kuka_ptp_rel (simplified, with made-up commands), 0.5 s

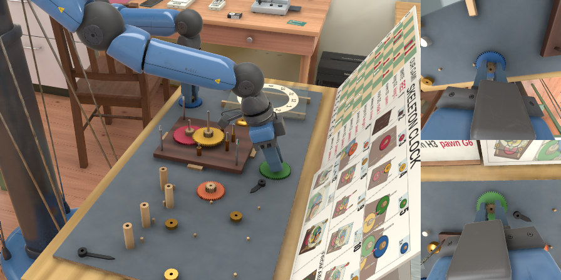R joints -13 39 37 -2 -57 4, 695 -91 32, 34 6 -94, 17 -99 0, 20. L joints -9 -5 103 1 -98 -11, 391 152 27, -1 0 -100, -34 -94 0, 19. Torso joints 801. Base. Camera 822 -965 685, -26 79 -56, 95 31 0

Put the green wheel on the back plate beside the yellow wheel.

R: PTP_REL {A1 -1.00, A2 -8.04, A3 24.59, A4 3.22, A5 -17.58, A6 -9.04}
R: GRIP(0.0)
L: GRIP(0.0)
